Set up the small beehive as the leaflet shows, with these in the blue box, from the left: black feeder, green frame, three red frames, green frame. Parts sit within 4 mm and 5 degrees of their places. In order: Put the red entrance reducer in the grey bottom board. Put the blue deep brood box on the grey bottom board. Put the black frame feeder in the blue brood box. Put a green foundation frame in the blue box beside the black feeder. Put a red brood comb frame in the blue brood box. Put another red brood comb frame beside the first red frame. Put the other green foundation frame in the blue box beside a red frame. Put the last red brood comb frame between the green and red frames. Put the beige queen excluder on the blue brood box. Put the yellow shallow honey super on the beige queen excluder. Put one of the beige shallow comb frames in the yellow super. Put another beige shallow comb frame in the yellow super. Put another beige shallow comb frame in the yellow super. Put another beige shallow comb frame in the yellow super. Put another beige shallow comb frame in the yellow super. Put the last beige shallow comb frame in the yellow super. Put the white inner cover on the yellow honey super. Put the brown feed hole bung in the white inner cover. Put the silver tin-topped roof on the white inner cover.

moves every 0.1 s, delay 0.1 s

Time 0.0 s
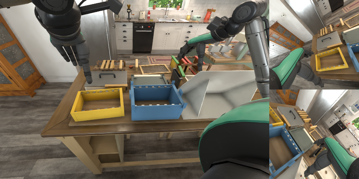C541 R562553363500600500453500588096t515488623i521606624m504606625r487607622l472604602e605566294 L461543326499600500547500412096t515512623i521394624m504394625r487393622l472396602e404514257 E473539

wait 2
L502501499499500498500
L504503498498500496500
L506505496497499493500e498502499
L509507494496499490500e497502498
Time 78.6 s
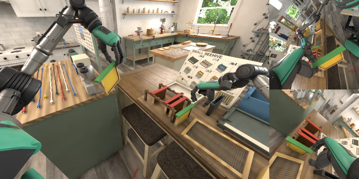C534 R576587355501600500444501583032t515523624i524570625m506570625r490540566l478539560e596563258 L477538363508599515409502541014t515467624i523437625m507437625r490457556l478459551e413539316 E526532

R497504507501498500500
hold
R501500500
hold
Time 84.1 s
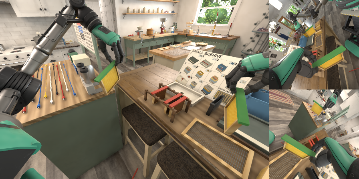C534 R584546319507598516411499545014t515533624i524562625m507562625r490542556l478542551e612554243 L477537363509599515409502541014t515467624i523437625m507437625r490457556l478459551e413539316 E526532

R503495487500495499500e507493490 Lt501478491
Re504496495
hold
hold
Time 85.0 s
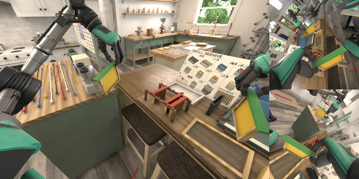C534 R585545316507598517409500541014t515533624i524562625m507562625r490542556l478542551e614553240 L477537363508599515409502541014t514467623i523438624m507437625r490457556l478459551e412539316 E526532

B500500517
B500499524
B500499531
B500499538
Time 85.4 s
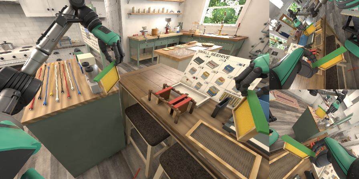C534 R585545316507598517409500541014t515533624i524562625m507562625r490542556l478542551e614553242 L477537363508599515409502541014t514467624i523438624m507437625r490457556l478459551e412539315 E526532

B500499545
B500499551
B500499556
B500499561
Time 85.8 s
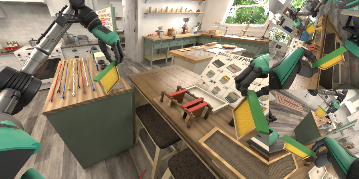C534 R585545316507598517409500541014t515533624i524562625m507562625r490542556l478542551e614553243 L477537363508599515409502541014t514467624i523438624m507437625r490457556l478459551e411539314 E526532

B500499566
B500498571
B500498575
B500498578
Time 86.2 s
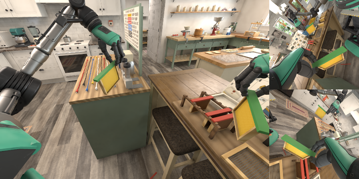C534 R585545316507598517409500541014t515533624i524562625m507562625r490542556l478542551e614553243 L477537363509599515409502541014t514467624i523438624m507437625r490457556l478459551e410539313 E526532

B500499580
Lt504477491 B500499582
Rt503526490i498488496 B500498583
B500498584
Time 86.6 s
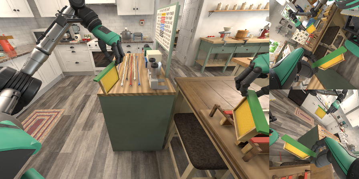C534 R585545316507598516409500541014t515533624i524562625m507562625r490542556l478542551e614553244 L477537363509599515409502541014t514467624i523438624m507437625r490457556l478459551e410539313 E526532

B500498584
B500498584
B499498583
B500499581
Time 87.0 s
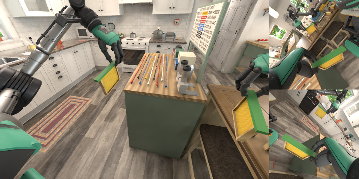C534 R585545316507598517409500541014t516533624i523562625m507562625r490542556l478542551e614553244 L477537363509599515409502541014t515467624i523438624m507438625r490457556l478459551e410539313 E526532

B500499578
B500498575
B500498571
B500499567
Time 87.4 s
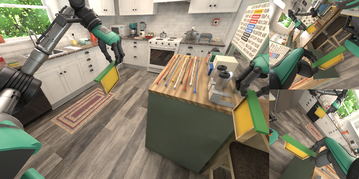C534 R585545316507598516409500541014t516533624i523563625m507562625r490542556l478542551e614552243 L477537363509599515409502541014t515467624i523438624m507438625r490457556l478459551e411539313 E526532

B500499563
B500498558
B500499552
B500499546
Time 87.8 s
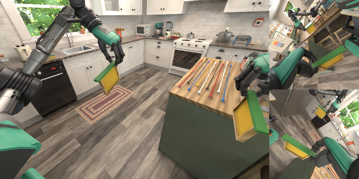C534 R585545316507598516409500541014t516533624i523563625m507562625r490542556l478542551e614553242 L477537363509599515409502541014t515467624i523438624m507438625r490457556l478459551e411539314 E526532

B500499540
B500499533
B500500526
B500500519
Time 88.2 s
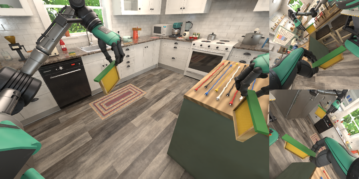C534 R585545316507598517409500541014t516533624i523563625m507562625r490542556l478542551e614553241 L477537363509599515409502541014t515467624i523438624m507438625r490457556l478459551e412539315 E526532

B500500512
hold
hold
hold
